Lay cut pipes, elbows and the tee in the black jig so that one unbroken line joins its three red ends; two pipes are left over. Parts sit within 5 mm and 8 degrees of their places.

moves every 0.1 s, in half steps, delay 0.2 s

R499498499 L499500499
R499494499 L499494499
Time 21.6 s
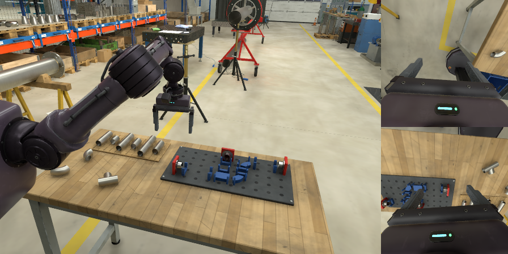C526 R487611465500600500401500511110e471538392 L288624504500600500599500489110e254536438

R497480497e500482503 L499480499e503482503
R499464496e500464503 L499464496e501466504
R499452496e499454504 L499454496e503456503
R499448496e496454507 L499450496e504454501
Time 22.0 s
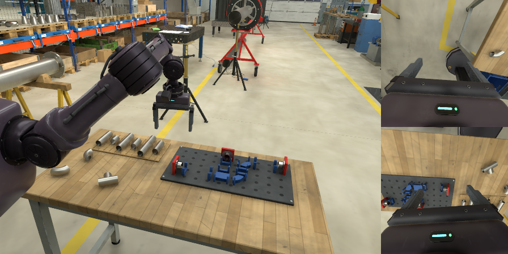C526 R487606465500600500401500512110e471534392 L288620504500600500599500489110e254533437

R499452499e497456506 L499454499e506456503
R499458499e499458507 L499458499e504458504
R499460499e500460506 L499460499e501460504
R499462499e501462504 L497464497e500462506
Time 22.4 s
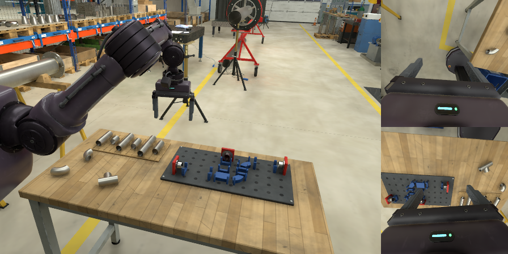C526 R487596465500600500401500511110e470524392 L288610504500600500599500489110e255523437

R497474497e506468503 L497474497e500466508
hold
hold
R500498497
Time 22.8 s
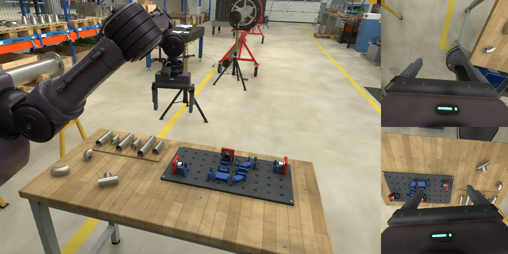C526 R487591465500600500401500511110e471518392 L288604504500600500599500489110e254516438

hold
hold
B500499501
B501494506
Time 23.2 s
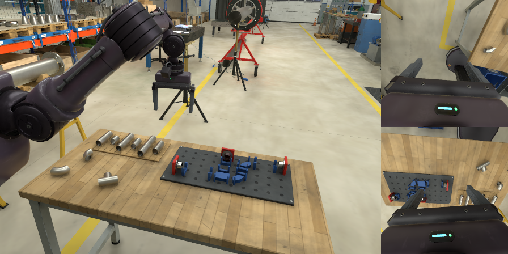C526 R487591465500600500401500511110e471518392 L288604504500600500599500489110e254517438

B504484516
B507473528
B509463537
B512456545
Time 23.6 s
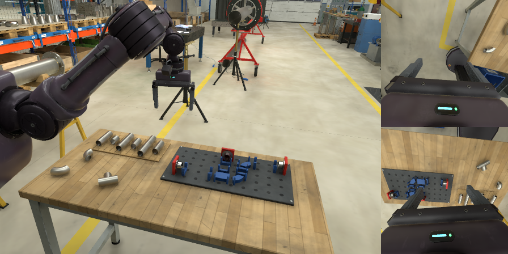C526 R488590472500600500400500507110e477518398 L287604501500600500600500493110e258517434

B514450551
B515447555
B515445556
B515446556
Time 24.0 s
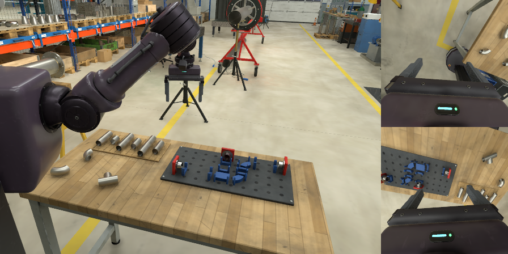C526 R497591495500600500400500492110e496518421 L294604494500600500600500508110e274517423

B514448554
R497498497 B513452549
B511459542
B509467534
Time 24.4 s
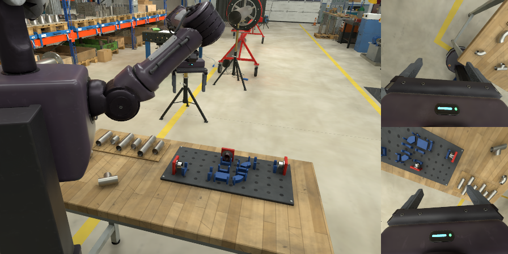C526 R500591521500600500403500475110e511518447 L301604487500600500597500525110e292517413

B506477524
B503487514
hold
hold
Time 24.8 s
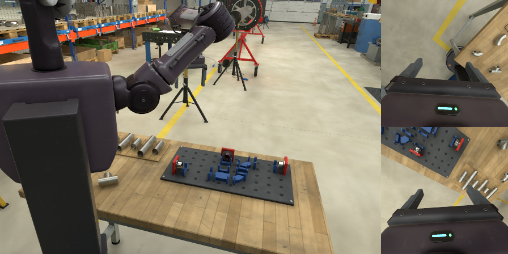C526 R501591534500600499405500468110e517518460 L304604484500600500595500532110e300517409

hold
hold
hold
hold
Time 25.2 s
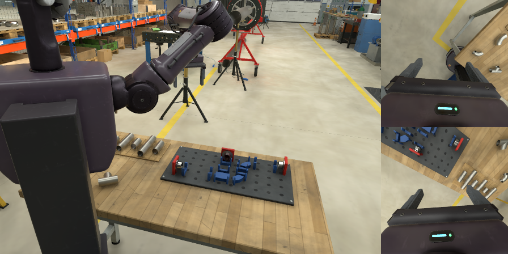C526 R499590533500600500405500468110e517518461 L303604483500600500595500532110e301517409

hold
hold
hold
hold
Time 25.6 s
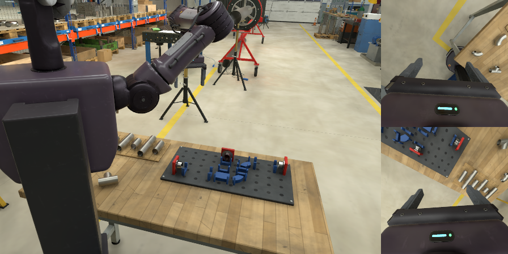C526 R500591534500600500405500468110e517518461 L304604484500600500595500532110e301516409

hold
R501502499501498501500
R504504499501496504500
R507508499501496507500
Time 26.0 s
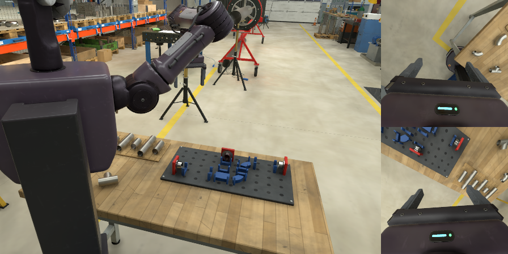C526 R500591534500600500406500467110e517519461 L303604483500600500595500532110e301517409

R507514499503494511500
R508520500503490514500
R508524500505486517500
R506530503508482520500
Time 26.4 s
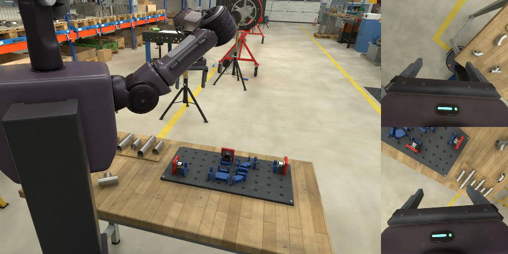C526 R502594534491600501408493462110e521523460 L303604483500600500595500532110e301517409

R500538506508480523500
R493544507510478524500e533558502
R484548510514474526500e534568503
R472554514515470527500e530572507
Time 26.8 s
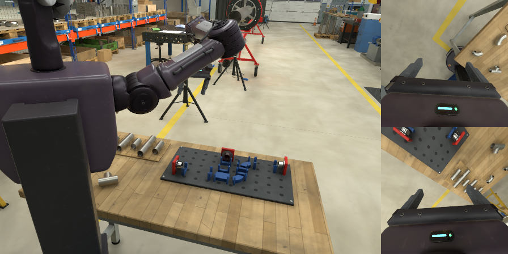C526 R502602536474596505417480448110e528533458 L303604483500600500595500532110e301517409

R459558515517466528500e524578516
R448562518518466530500e518584521
R433564521518466530500e511584528
R419564518514468528500e500588542
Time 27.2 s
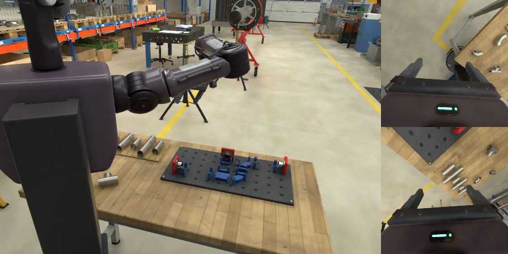C526 R493616540452587507438472427110e534550460 L304604483500600500595500532110e301516409

R408566515511470528500e492586549
R395564513510470527500e481586555
R383560509510468524500e471578565
R370552507511464523500e457570573
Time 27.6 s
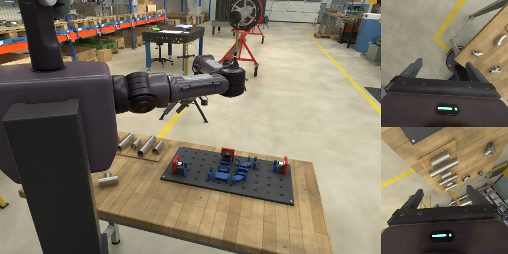C526 R474630545433574500465468412110e532568470 L304604484500600500595500532110e301516409

R361542504513460519500e444554580
R356536499515458516500e434544581
R354526494518456513500e426528579
R357520486521454507500e419516577
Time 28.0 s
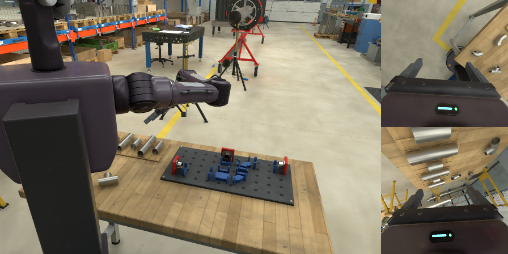C526 R444641546425564484498474404110e521581487 L303604484500600500595500532110e301517409

R364512485524452504500e410500574
R376510482527452502500e406490570
R390506482528454497500e405478566
R405508481528454492500e402464557
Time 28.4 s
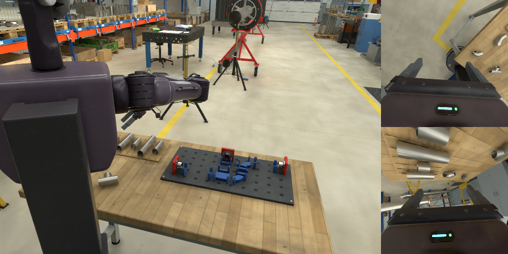C526 R414645543431565468534491407110e502582503 L303604484500600500595500532110e301516409

R424510485530456488500e402460549
R442512490530458485500e405456537
R459510495528460480500e404450530
R473506507530462479500e408446520
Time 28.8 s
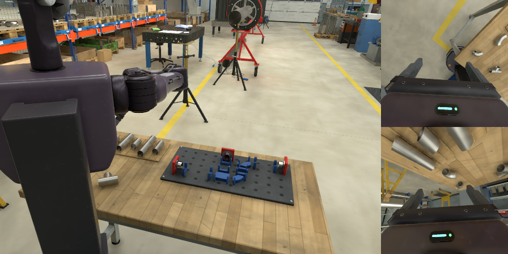C526 R396648541449578463564506424110e482573513 L303604483500600500595500532110e301517409

R483500517530464479500e412446513
R490494524530468479500e418448502
R495486530530472479500e426450496
R501480533528474480500e436456492
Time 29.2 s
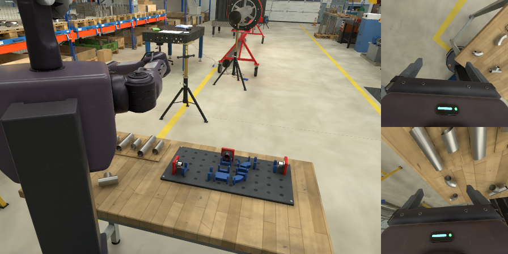C526 R391648544472592471584508446110e464561515 L303604483500600500595500532110e301516409

R504476535527476482500e438458488
R504474535524480482500e442466487
R505472534521484485500e452468485
R505474528519486487500
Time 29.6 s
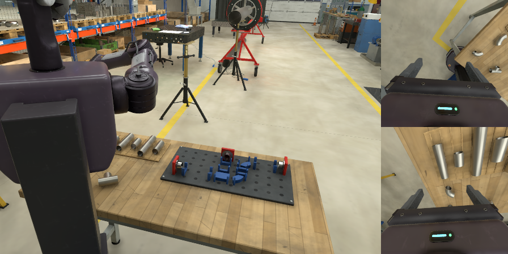C526 R391643552490599487593505464110e452551513 L303604483500600500595500532110e301517409

R505478523516490490500
R505482517511492492500
R506486511509494494500
R504492504
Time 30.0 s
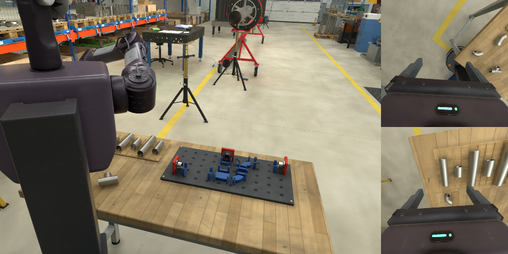C526 R391638558499600498596500472110e446546510 L303604483500600500595500532110e301516409

hold
hold
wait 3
R506498494
hold
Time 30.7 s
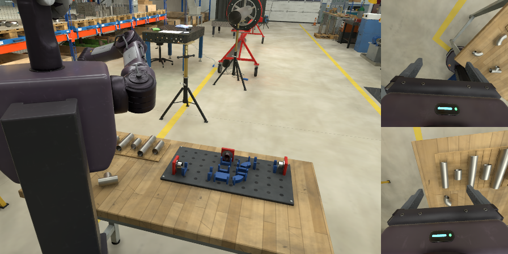C526 R391638559500600500596500474110e446546510 L303604483500600500595500532110e301516409

hold
hold
R503518497500500500460
R503542497500500500460
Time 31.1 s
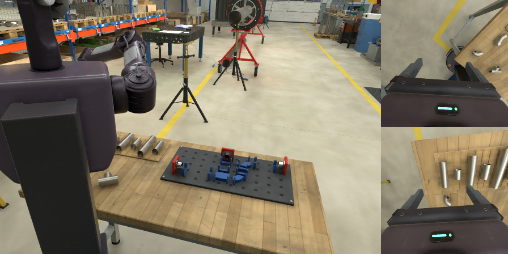C526 R392637559500600500596500473110e447545510 L303604483500600500595500532110e301516409

R504566499500500500460
R504580499e483560508
R503582497
R503570497501500501460
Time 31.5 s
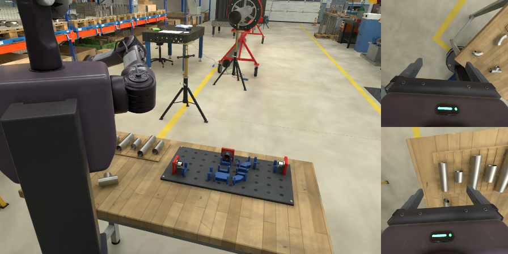C526 R392651559500600500596500473099e445554512 L303604483500600500595500532110e301517409

R503550497501500501465
R503534497e489538500
R504516499e493530499
R504504499
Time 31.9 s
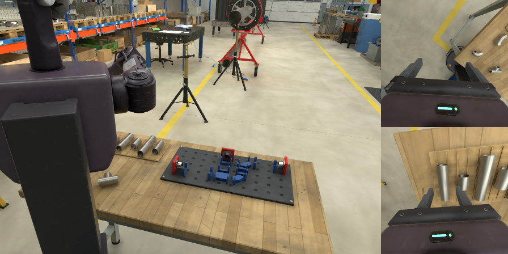C526 R391663559500600500596500474050e444563512 L303604483500600500595500532110e301516409

hold
hold
R503522497
R503546500
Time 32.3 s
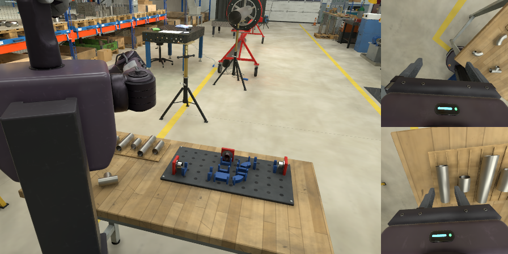C526 R392664559500600500596500474050e444564513 L303604483500600500595500532110e301516409

R503548500
R501536499500502500473
R503520497
R504506496
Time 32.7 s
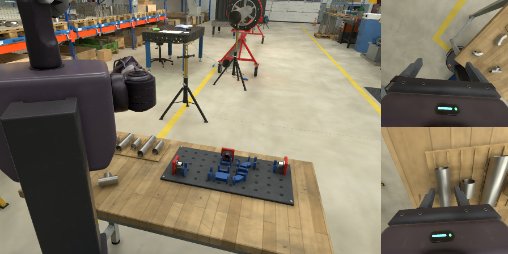C526 R391674559500600500596500473050e440571511 L303604483500600500595500532110e301516409

hold
hold
hold
hold
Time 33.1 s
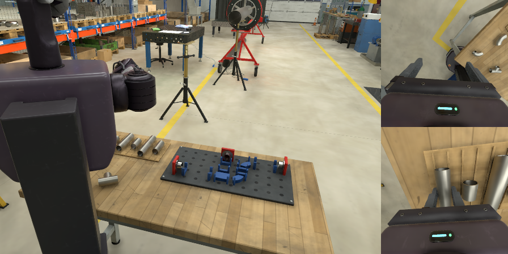C526 R391675559500600500596500473033e440571511 L303604483500600500595500532110e301516409

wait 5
R504468499
R506436497
R518408493500504500500
R541400485500508500500
R578428477500516500500
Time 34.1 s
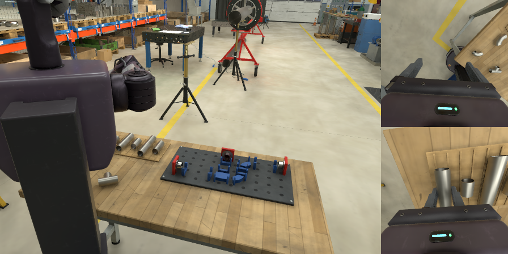C526 R392666559500600500596500472033e446563513 L303604484500600500595500532110e301516409

R611468467497524500500e615466505
R626492463497528500500
R629496463500528500500
R628498462500528500500
